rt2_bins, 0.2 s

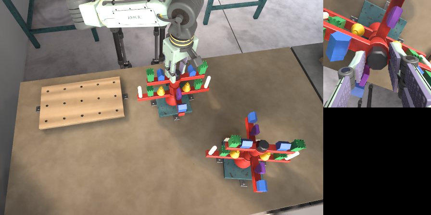R 709 95 192, 0 0 -100, 46 -89 0, 34. Camera 1126 -23 776, -45 8 -89, 13 99 2

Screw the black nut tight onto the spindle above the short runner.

0 128 128 128 128 128 128 255
